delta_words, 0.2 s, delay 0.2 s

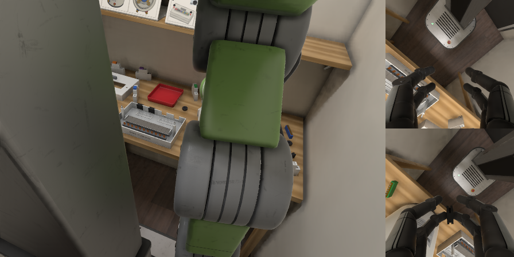R 91 535 436, 2 100 -1, -90 1 -45, 25, tips 19 -21 146, 18 20 147, -18 12 145, -18 -12 145. L -256 524 514, 0 100 0, -91 0 -41, 58, tips 18 37 146, 18 -37 147, -18 -37 146, -18 37 147. Base. Camera 1442, 6 68 73, 100 -8 0

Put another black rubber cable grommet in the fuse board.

R left 3 up 1 near 1 tipaway 0 open 1t500500500i500500500m500484492r500518491 L left 3 near 1 tipaway 0 open 1t500500500i500500500m500500500r500500500 B499501500
